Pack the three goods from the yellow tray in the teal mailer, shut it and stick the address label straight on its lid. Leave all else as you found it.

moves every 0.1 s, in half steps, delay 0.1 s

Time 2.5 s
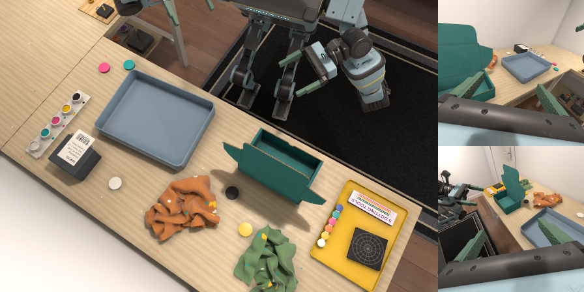C568 R468700435541550424414493449110e401733490 L538723391411530465466508594110e623775404

hold
B501502499
B505506496
B510512491
B515519486
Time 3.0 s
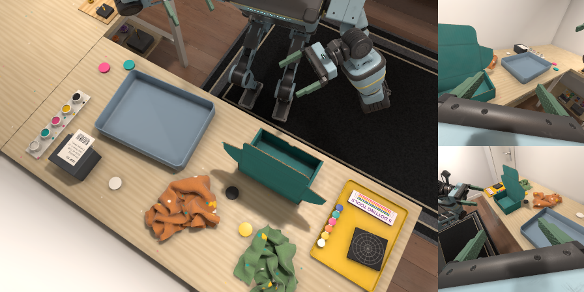C568 R469700434541550423414493449110e401733489 L538723390411530466466508594110e623775402

B519525482
B522529480
B525531478
B526533476
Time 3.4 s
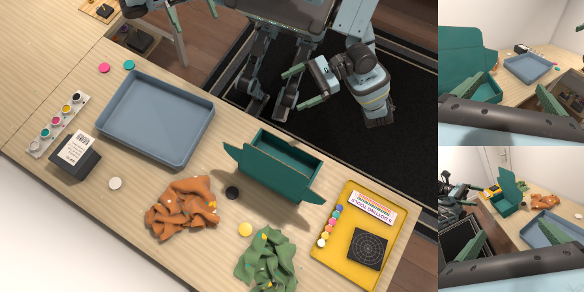C568 R472700426537550421411493454110e406733486 L538723378409530470471508596110e624775388

B527535474
B527535475
B526533476
B524530478
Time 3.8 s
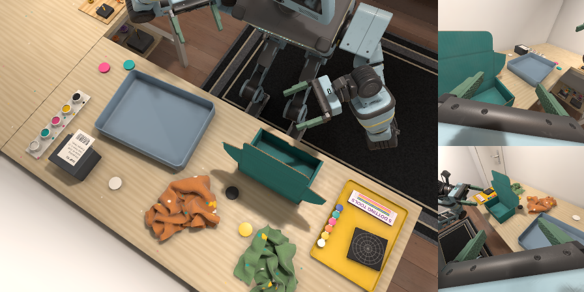C568 R474700415531550419408493461110e414733480 L538723363407530477479508597110e623774366

B521526481
B517522485
B513516488
B508510492
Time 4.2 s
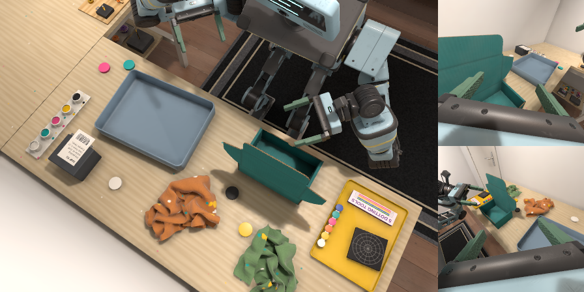C568 R476700407526550417406493466110e419733475 L536724351406530482484507598110e622775349

hold
hold
hold
hold
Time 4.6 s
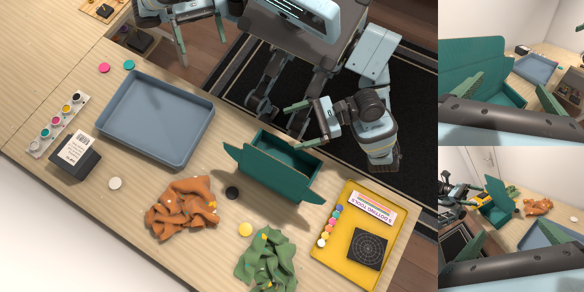C568 R476700406525550417406493467110e420733474 L535723350406530483485508599110e621775345

hold
hold
hold
R502504490500496500500 L511500483497500490500
R503510476500492500500 L527500461493500481500
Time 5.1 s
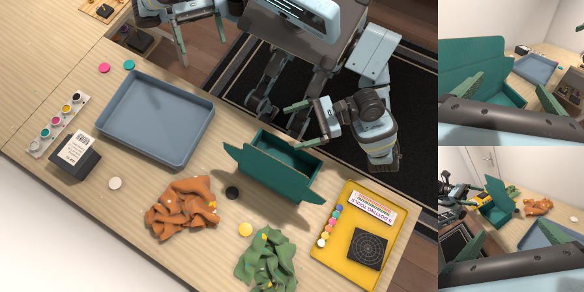C568 R476700406525550417406493467110e420733474 L535723350406530483485508599110e621775345

R504518460502486499500 L549498434489500470500
R507522449502480499500 L565498412487502457500
R506526443502478499500 L570498401490504449500
R505526441502478499500 L569502399493508447500e548404484
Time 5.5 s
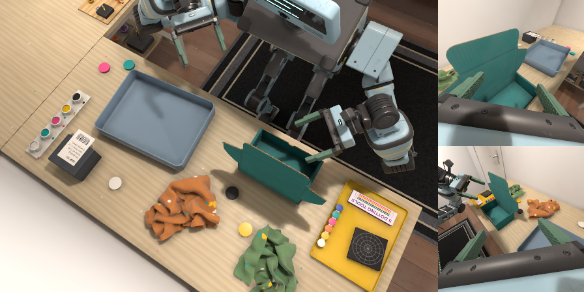C568 R477703398534551421410494457110e421737468 L545723337415548481488518598110e630763341

R505526441502478499500 L568506400499516446500e549396490
R508526442503478501500 L568512400507522449500e537396494
R508526442503478501500 L567524403515526454500e515412494
R505526441502480499500 L565538408516528460500e503430496
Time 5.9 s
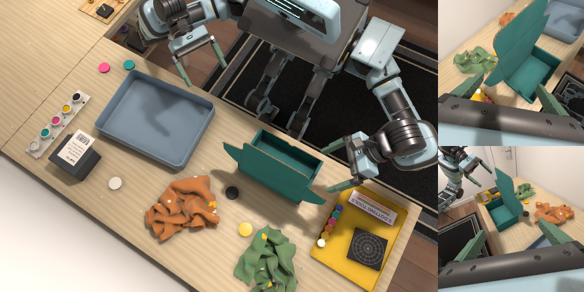C568 R478709386547552428418495443110e424743459 L560725315438578490508518598110e639742339

R505526441502480499500 L565550412516530469500e499440498
R506526443502478499500 L565558417513528477500e498456501
R506526443504478498500 L568566418507522483500e498466501
R504526442504480498500 L570570421503516487500e495480498
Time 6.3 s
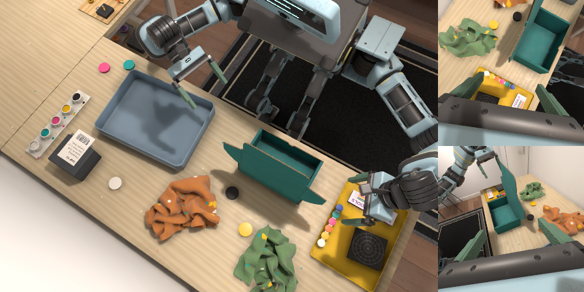C568 R480715373558552438429496430110e429747450 L575734297457590512531502595110e639729338

R505524444502480499500 L569570424500512491500e487496496
R505526444503478501500 L570572426498510492500
R504526442503478501500 L568572427495508494500
R504522446502480499500 L564568431493506495500
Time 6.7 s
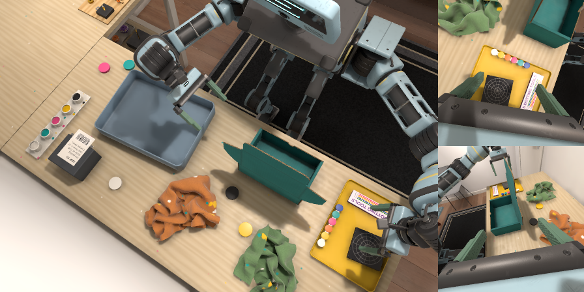C568 R481721361568553450441499419110e435747440 L591749281465592517540498591110e636727338

R504518460500486500500 L551554447495504494500
R501514472500492500500 L534538462495504496500
R500506487500496500500 L514520479
hold
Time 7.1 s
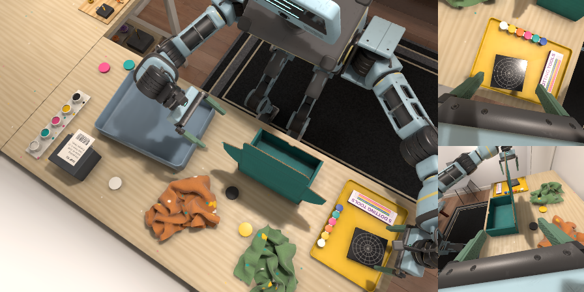C568 R482725352574553459452500413110e440746432 L604760270468593516544500590110e629726336

hold
hold
hold
hold
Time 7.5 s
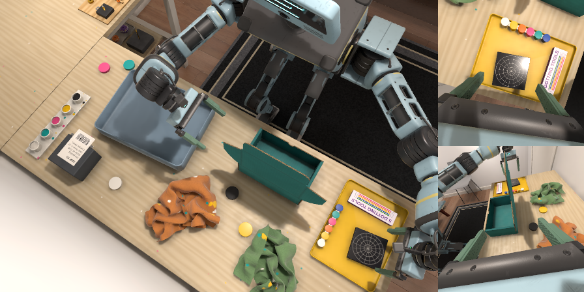C568 R482725351574553459452500412110e440745432 L604761269469594515544500590110e628726335

hold
L492528506500496500500
L483556511500494500500
L481572512
L479568511500496500500
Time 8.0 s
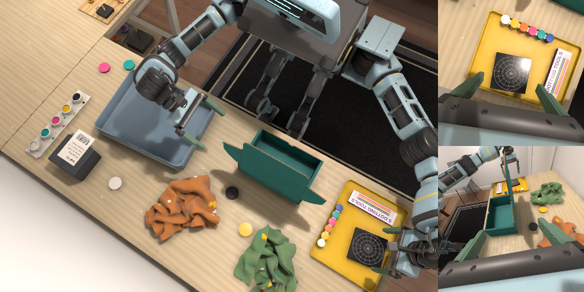C568 R482725351574553459452500412110e440745432 L602767270469594514542500591110e632731336

L482556509
L488538506
L495518503
hold
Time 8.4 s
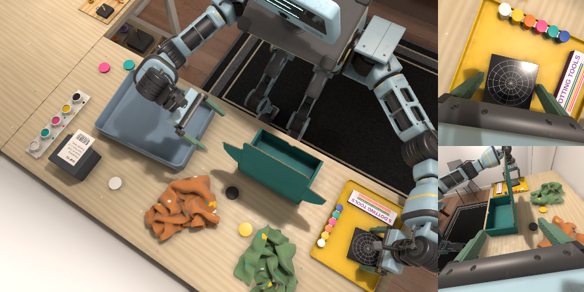C568 R482725351574553459452500412110e440745432 L599779272469594514541500591110e636737338

hold
L500500500500500500486
hold
hold
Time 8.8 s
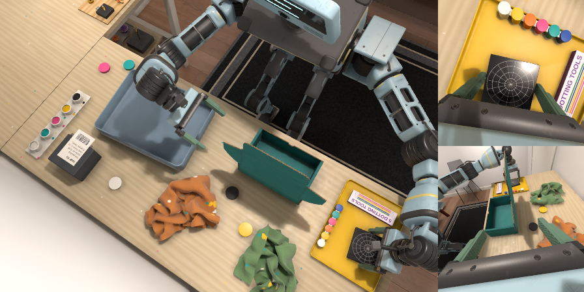C568 R482725351574553459452500412110e440745432 L598779272469594514541500591100e636738338

hold
L499498498
L500484500500500500496
L499466503
L495444516500494500500
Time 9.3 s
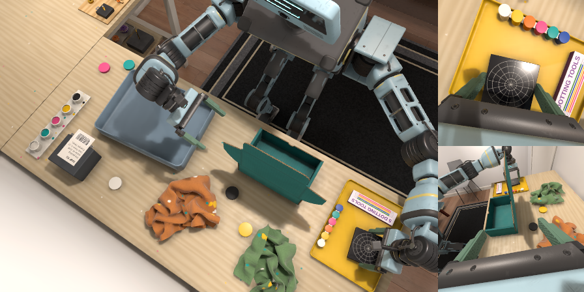C568 R482725351574553459452500412110e440745432 L598777272469594514541500591099e636737337

L488434533500486500500
L480442553500476500500
R500500500 L473456570500468500500
L470464581501464502500
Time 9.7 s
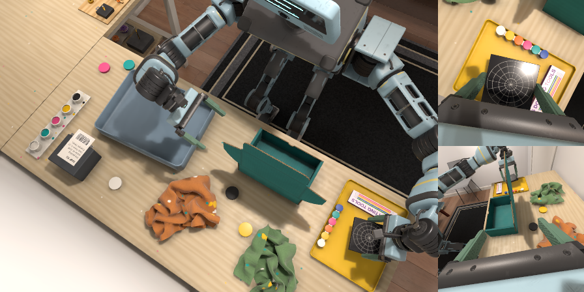C568 R482725351574553459452500412110e440745432 L595765280468594509528500596099e643735340

L464464591503460501500
L457462601503454501500
L456462606501452502500
L450464604501452502500e528482519
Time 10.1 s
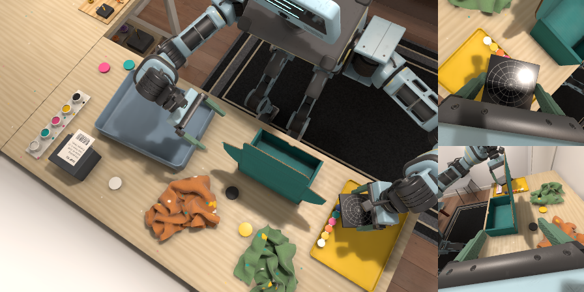C568 R482725351574553459452500412110e440745432 L586757300466594498497501600099e656734348

L437474591503450501500
L419488578503450501500
L400502563500452500500
L391508554500450500500
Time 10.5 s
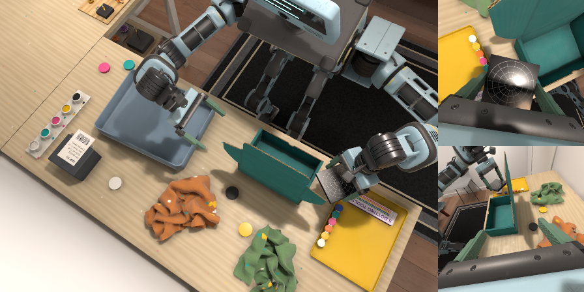C568 R482725351574553459452500412110e440746432 L571752318469594487461500592099e657732348

L387510552501450502500
L388510549501452502500
L391512550501452502500e374488461
L399510548501454502500e376480474
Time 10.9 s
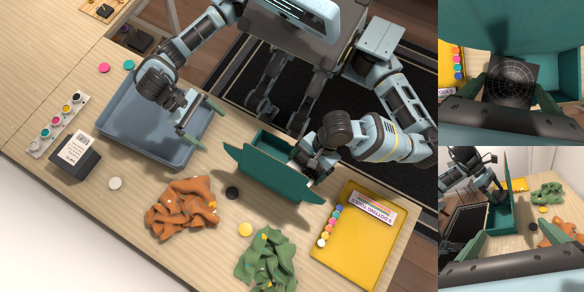C568 R482725351574553459452500412110e440746432 L547755329476594477431500572099e635731337

L424506537501464502500
L449506524501476502500e436484495
L478502509
L495500503
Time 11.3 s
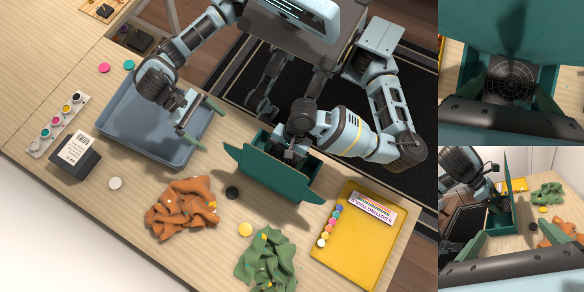C568 R482725351574553459452500412110e440746432 L532756336481594471416500554099e614728333

L500500500500500500500
L500500500
hold
hold
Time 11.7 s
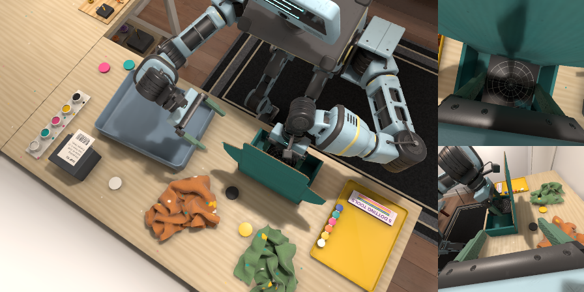C568 R482725351574553459452500412110e440745432 L532756336481594471416500554099e613727333

L500520500
L498542501
L498568501
L498582501
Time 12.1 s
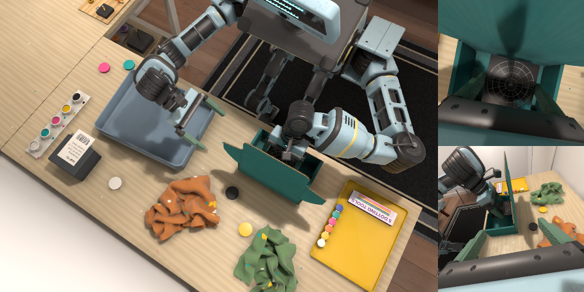C568 R482725351574553459452500412110e440746432 L532762336481594471416500554099e613729333

L500578500
L500562500
L500542500
L500522500
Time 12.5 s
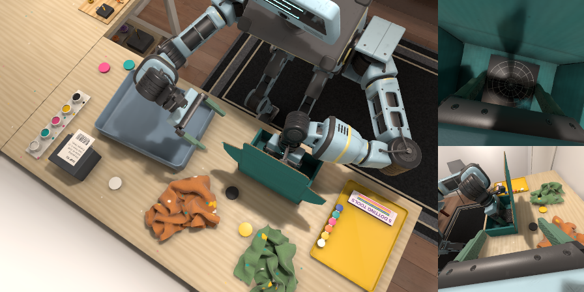C568 R482725351574553459452500412110e440746432 L532778336482594471416500554099e615738333

L500508500
hold
hold
L500500500500500500511
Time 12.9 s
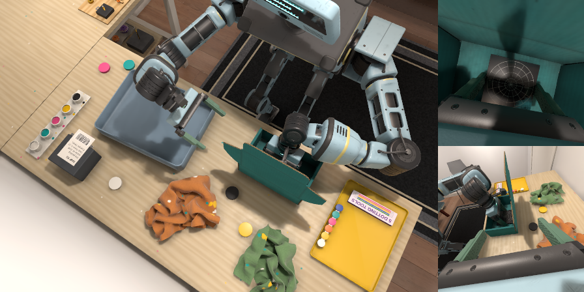C568 R482725351574553459452500412110e440745432 L532779336481594471416500554099e615739333

hold
hold
hold
L500490500
L500468500e497478499
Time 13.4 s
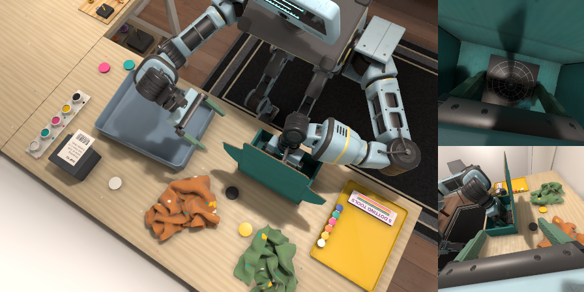C568 R482725351574553459452500412110e440746432 L532780336481594471416500554110e615739333

L502440499500498500500e495464498
L505414497500496500500e493454499
L521416489497486499500
L544436475493472499500
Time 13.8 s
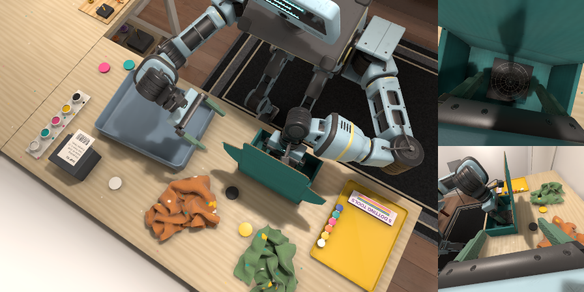C568 R482725351574553459452500412110e440746432 L532768336482594471415500553110e614733333

L563468461489458497500e541458506
L578486451487448497500e548452511
Re500502500 L586496449487444496500e555454514
L591500449487442496500e551462516
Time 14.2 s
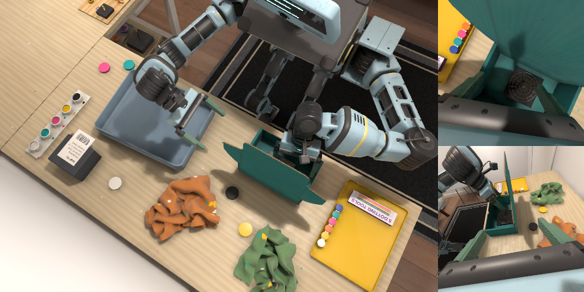C568 R482725351574553459452500412110e440746432 L544759328493592461404504527110e622724334

L589498450485442497500e545464517
L589498450485440497500e541478515
L588498452486442498500e537484515
L589502454487442497500e539490514
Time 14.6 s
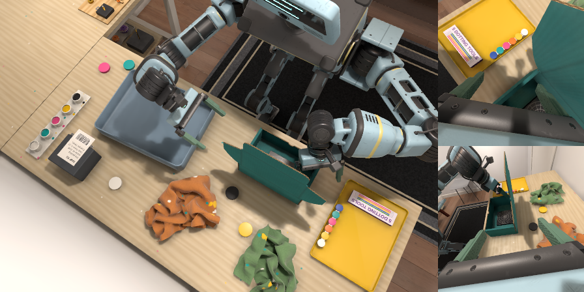C568 R482725351574553459452500412110e440746432 L564758318515587453402507483110e632717338

L593506461487442496500e535504511
L594514472487442496500e532512510
L591518480485444497500e535516511
L591520485485444497500e537504515
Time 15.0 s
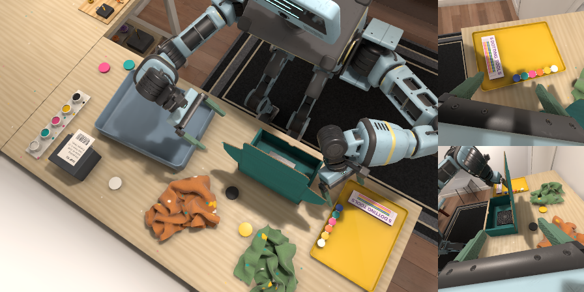C568 R482725351574553459452500412110e440746432 L584760310537582456418506442110e640717341

L580522490487450497500e531492516
L560516494492464497500e520490512
L534510496495478498500e513496507
L512502498
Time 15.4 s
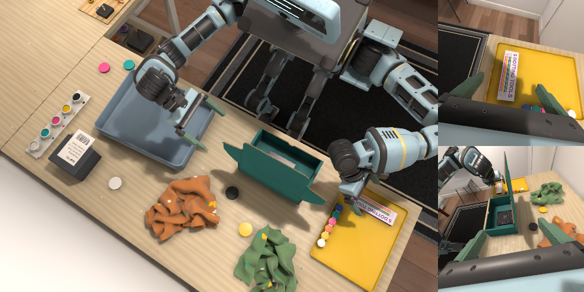C568 R482725351574553459452500412110e440746432 L601764307553577464444500417110e647717344

L502500499500498500500
hold
hold
hold
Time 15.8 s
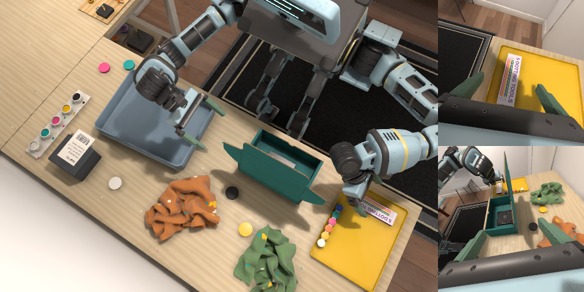C568 R482725351574553459452500412110e440746432 L603764307555577466447500415110e647717344

L506510495500502500460
L512520489500502500460
L520532483500502500460
L525540478500502500470
L529544478
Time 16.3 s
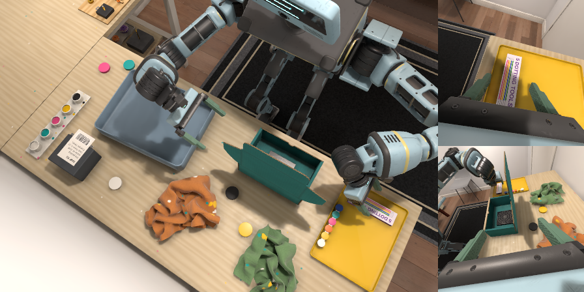C568 R482725351574553459452500412110e440746432 L605768305554577465446500416075e649719345

L527544479
L523534484
L517524489
L509512495
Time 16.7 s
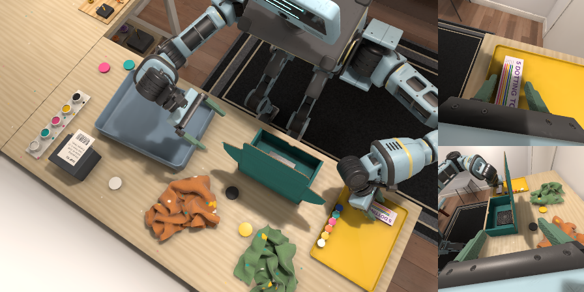C568 R482725351574553459452500412110e440746432 L611777301554576465446500416059e652723346

L504504498
hold
hold
L500502500500500500482
hold
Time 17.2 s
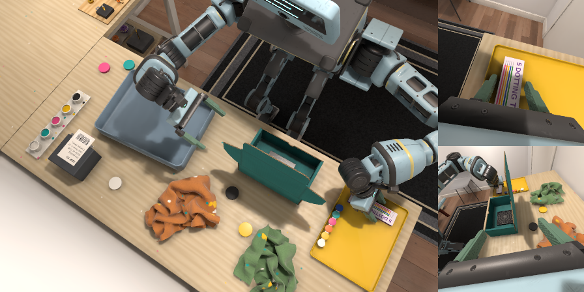C568 R482725351574553459452500412110e440746432 L612778300554576465446500416059e653724346

hold
hold
hold
L499502498500500500497
L499494498500500500497
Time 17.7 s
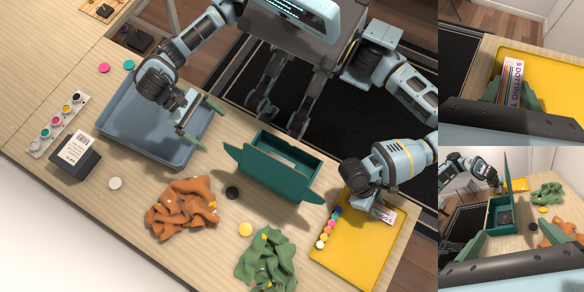C568 R482725351574553459452500412110e440746432 L612778300554576465446500416044e653724346

L499480498500500500497
L495458503498500501497
L483438511e494472501
L461432520
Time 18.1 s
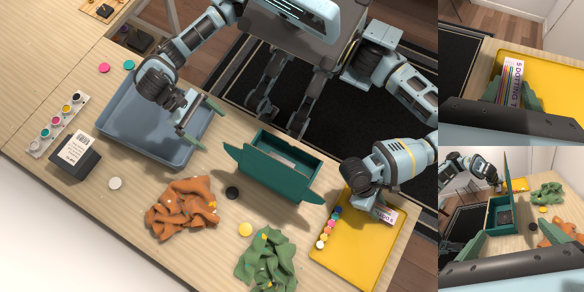C568 R482725351574553459452500412110e440746432 L612774300554576465446500416044e653723346

L435436531
L416446541502500499500e432448477
L405452547e415436479
L400464550e408440482
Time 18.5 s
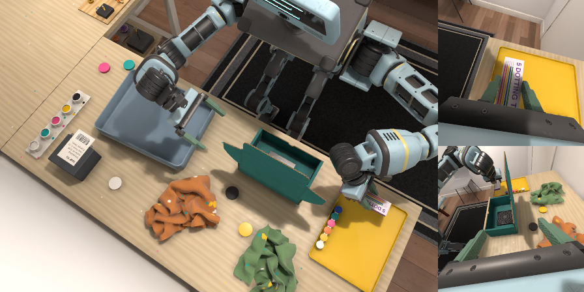C568 R482725351574553459452500412110e440745432 L599761306554577465446500416044e644713343

L396482551e401458483
L393492551e399468487
L394500552e393474492
L392500553e387466504
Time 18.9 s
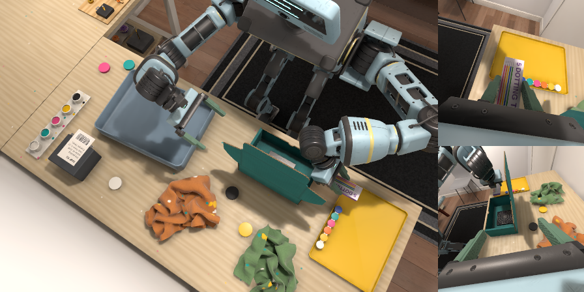C568 R482725351574553459452500412110e440746432 L576756317554576465446500416044e623703340

L392500553e387468513
L394500552e387466525
L396502551e390472532
L411500541e409486529
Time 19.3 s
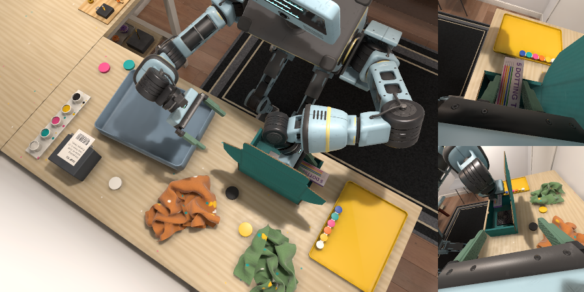C568 R482725351574553459452500412110e440746432 L553756328554576465446500416044e598696342

L437500530e436498520
L463502519
L486502507
hold
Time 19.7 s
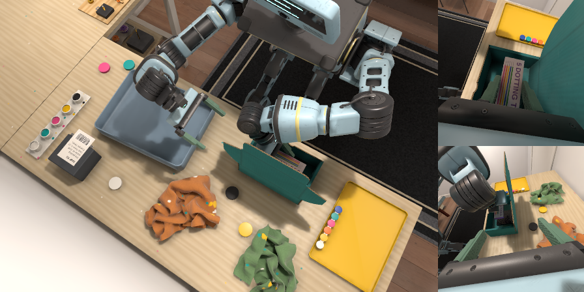C568 R482725351574553459452500412110e440745432 L538756335554576465446500416044e583695347

hold
hold
hold
L499514498
L500534496
